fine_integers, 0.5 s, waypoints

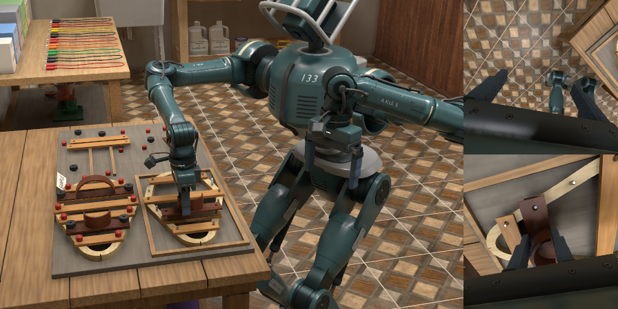R 483 -49 72, -1 1 -100, -50 -87 0, 36. L 380 342 274, 0 0 -100, 0 -100 0, 110. Base. Camera 1371 1055 855, -63 -66 -41, -72 69 0
48314,-4882,7243,-30271,8123,157,3643,38021,34234,27407,31388,-1,48,11000,0,0,0

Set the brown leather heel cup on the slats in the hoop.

48248,-4877,6061,-30271,8127,152,3315,38005,34234,27408,31388,0,48,11000,-5,-12,-1
